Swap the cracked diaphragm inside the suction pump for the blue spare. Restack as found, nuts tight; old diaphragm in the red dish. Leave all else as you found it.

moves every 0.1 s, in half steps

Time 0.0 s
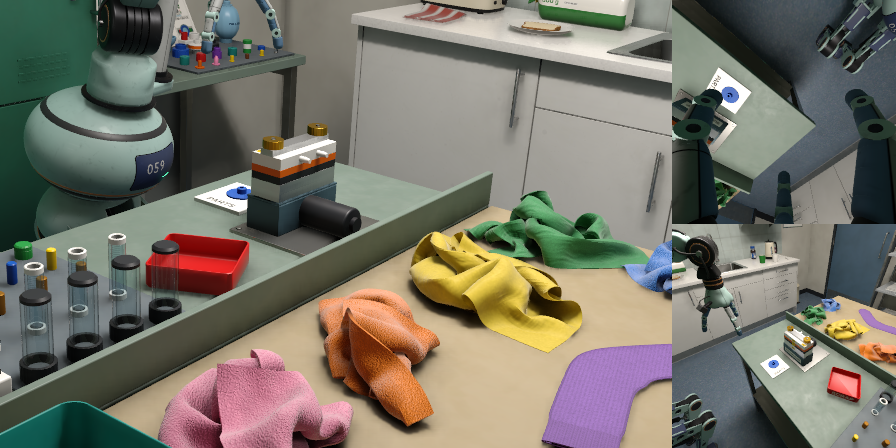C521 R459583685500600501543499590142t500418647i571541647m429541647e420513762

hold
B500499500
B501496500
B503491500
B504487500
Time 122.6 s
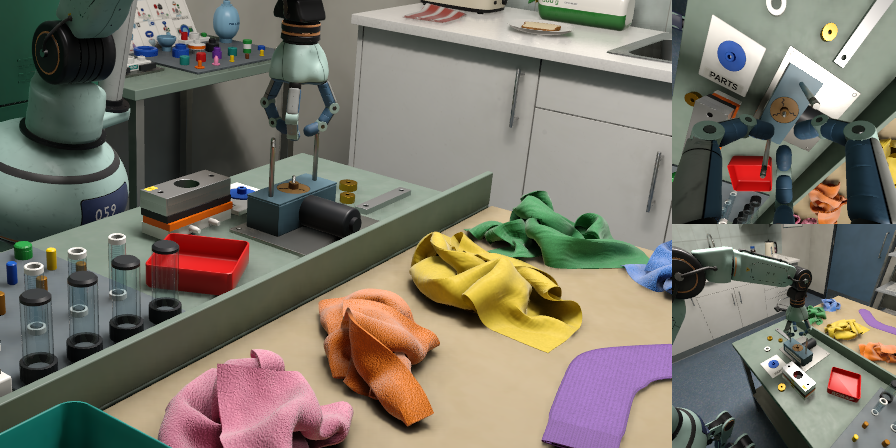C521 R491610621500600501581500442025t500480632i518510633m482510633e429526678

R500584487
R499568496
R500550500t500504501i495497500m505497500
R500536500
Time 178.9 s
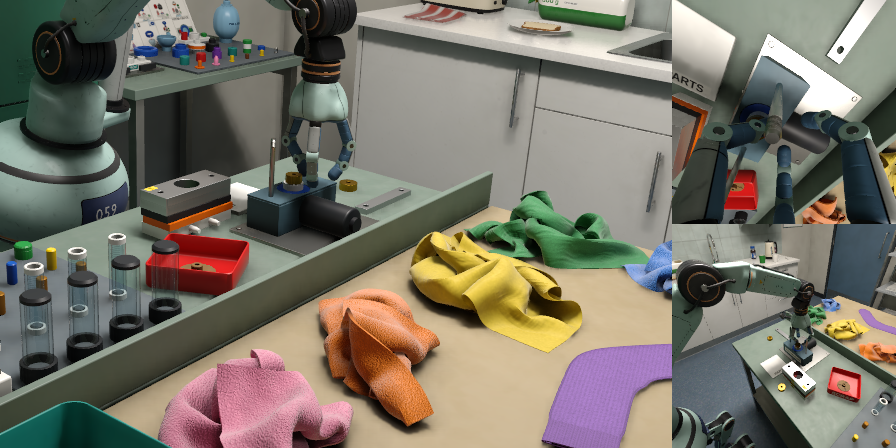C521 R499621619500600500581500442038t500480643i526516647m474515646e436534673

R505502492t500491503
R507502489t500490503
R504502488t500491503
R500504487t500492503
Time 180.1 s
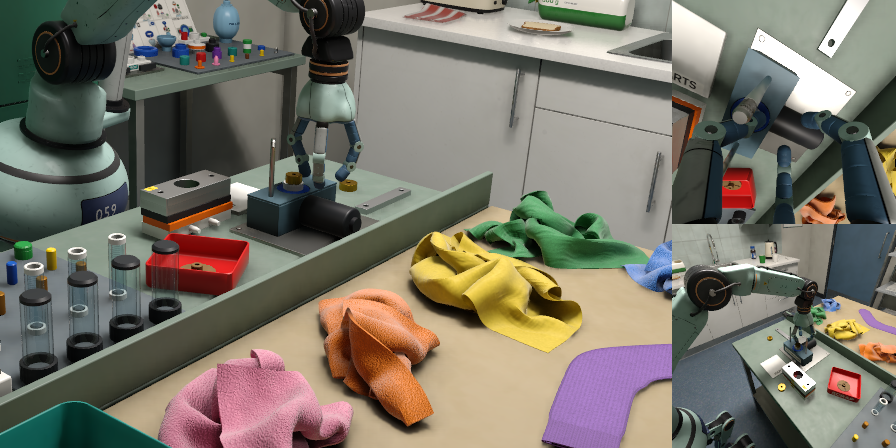C521 R502620616500600501580501440046t500468647i526516647m474515646e438537671

Rt500498501
Rt500499501
R496502495
R496494495
R489486498
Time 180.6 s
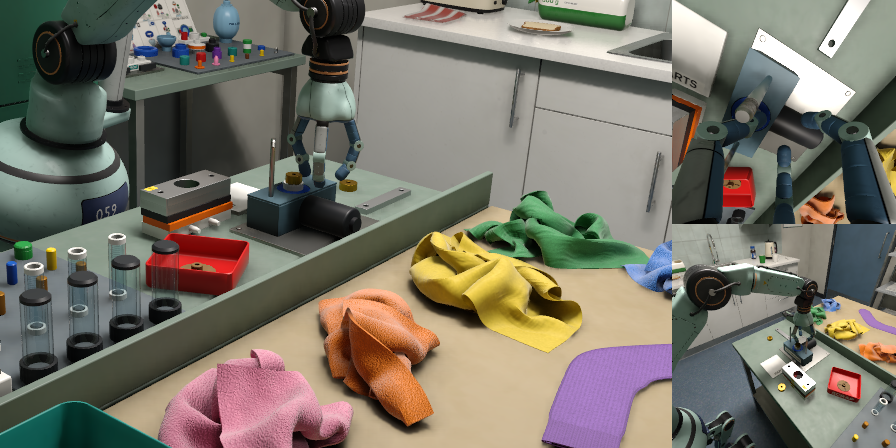C521 R502620616500600501581501441046t500469648i526516647m474515646e438537671

R468482506t500499500
R450484510
R447494513t500498500
R459508511500494500500t500501499
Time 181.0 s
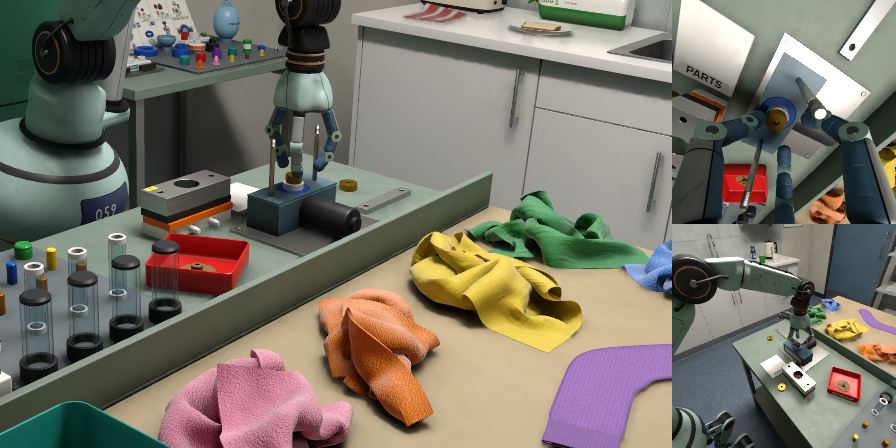C521 R492618619500600500581500442046t500468647i526516647m474515646e432530675

R481522505500486500500
R494524502500480500500t500511499i492495500m507495500
R500516500499478503500t500512500i490494500m510494500
R500506500499482503500t500512500i489494500m510494500
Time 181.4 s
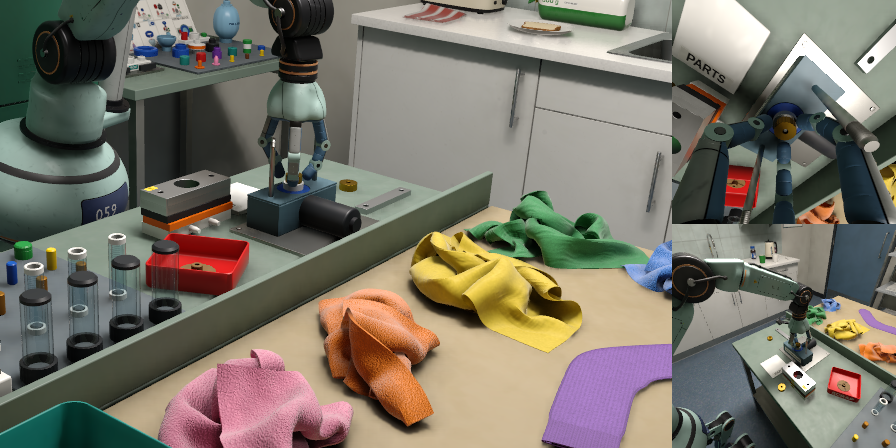C521 R490622619500600500588500453033t500476647i521513647m478512647e431529676

R500502500500490500500t500501500i498498499m503499500
Rt500506497i491494495m508496496
Rt500512494i483490490m515492491
Rt500514493i481489489m516491490
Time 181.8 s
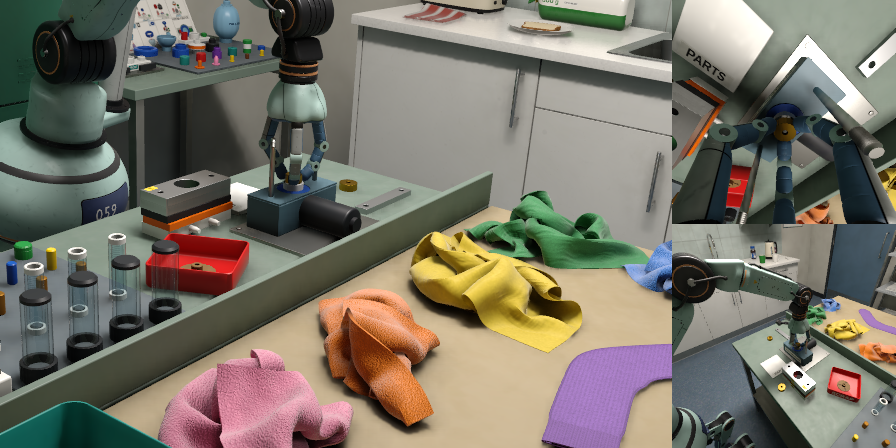C521 R490622619500600500590500457020t500483645i517510646m486509644e431529675

Rt500512494m514492492
hold
R500498500500506500500
R500498500500520500500
R500498500500532500500t500512494i481489489m514491492
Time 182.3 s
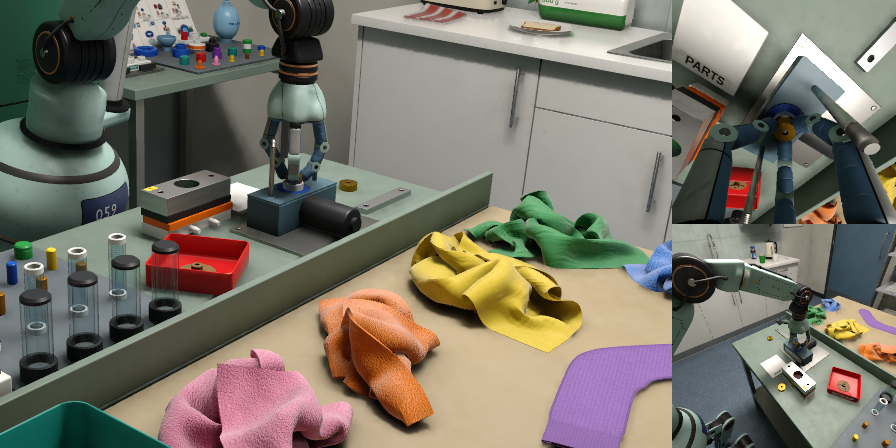C521 R490622619500600500585500448020t500483645i518509646m486510644e431529675

R500498500500538500500t500514493i478489487m516489490
R500498500499532498500t500516492i474489485m518487488
R500498500499516498500t500517491i473489484
R500498500500506500500m518486488
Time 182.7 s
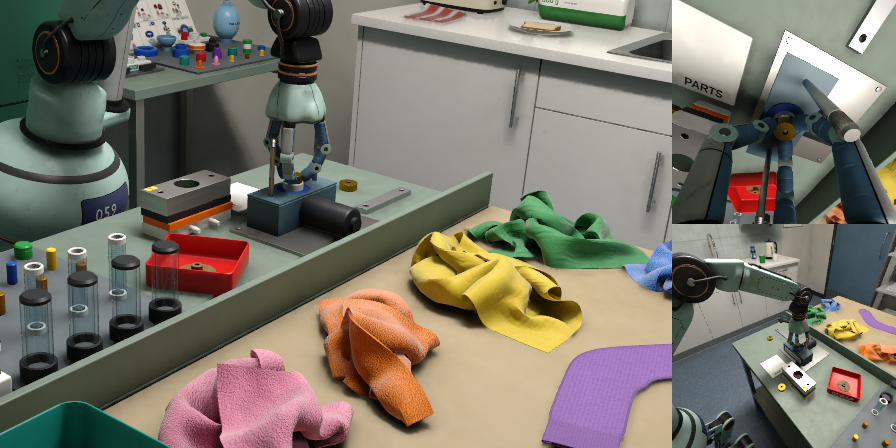C521 R490622619500600500575500434020t500483645i518508646m487509644e431529676

hold
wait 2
Ri472490484
R503498501
hold
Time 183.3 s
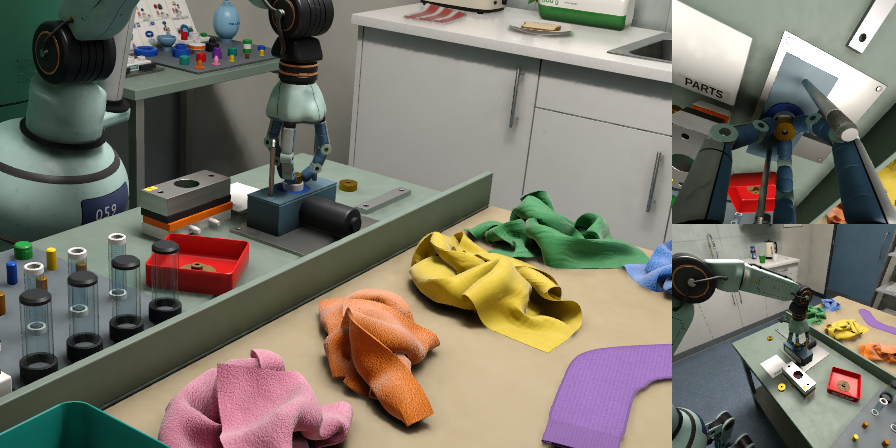C521 R490622619500600500575500433020t500482645i518509646m487509644e431529675

hold
R501498502t500511494i483493491m511492493
Rt500502499i497498499m502498499
Rt500498500i502500500m499501500
R501494502t500499500i501501500
R501478502t500498500i502502500m498501500
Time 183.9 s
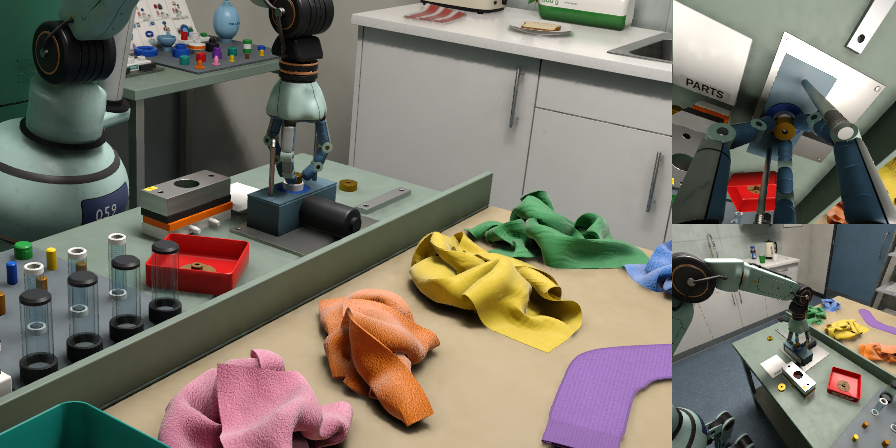C521 R490622619500600500574500433025t500480646i520510646m484511645e431529676

R500458500t500495500i504503500m495502500
R497436499500498500500t500481501i515509500m482509501
R493420498500496500500t500470501i524515500m473515501
R483410496500496500500t500472500i523515500m474514501
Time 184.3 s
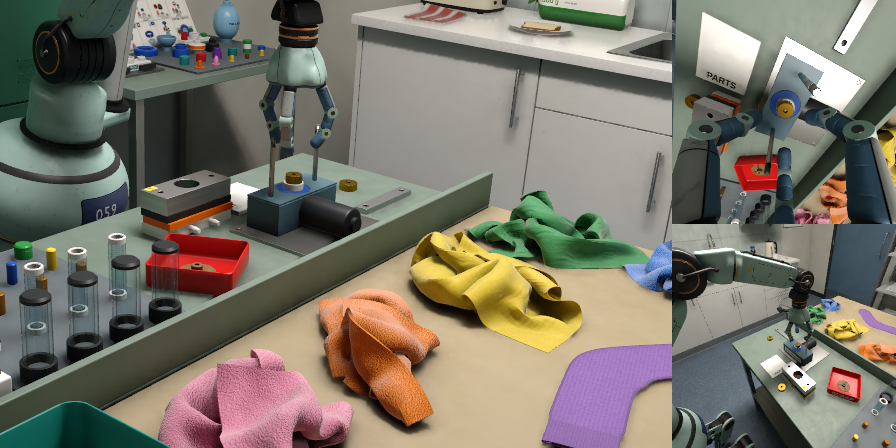C521 R490608619500600500575499434055t500464647i531517647m471517646e428526678

R472412494501496502500t500482500i516510500
R455436487501496502500m491505500
R437466481500496500500
R426504479500496500500
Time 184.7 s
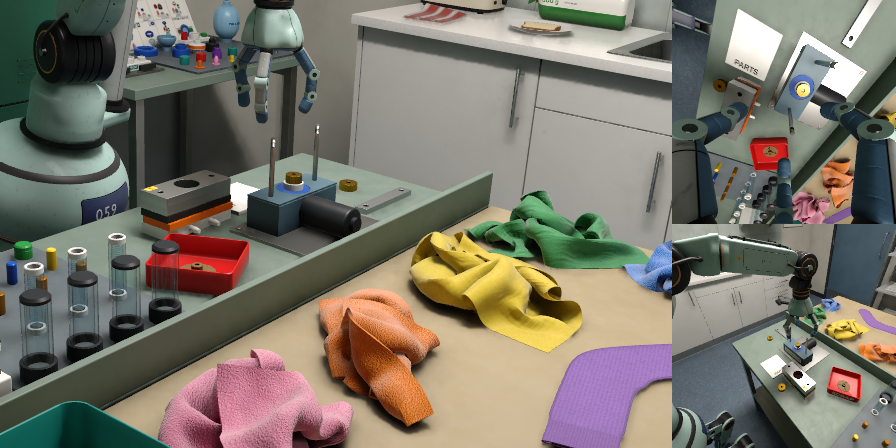C521 R478594616501600500578499437092t500446647i547527647m454527646e422521680

R421534477501494502500
R422554476
R428566478500496500500
R435572480500496500500
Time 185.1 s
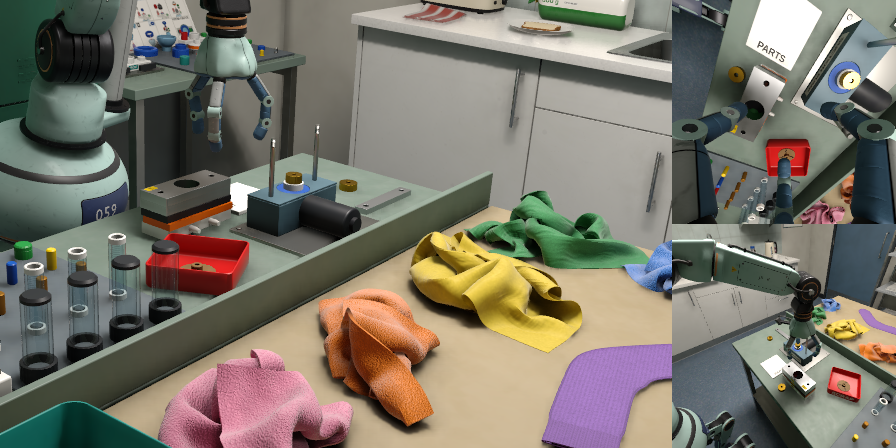C521 R462607611501600500580500440092t500446647i547527647m453527646e416518680

R440572482499496503500
R454560485499496503500
R470542490500496500500
R483524496
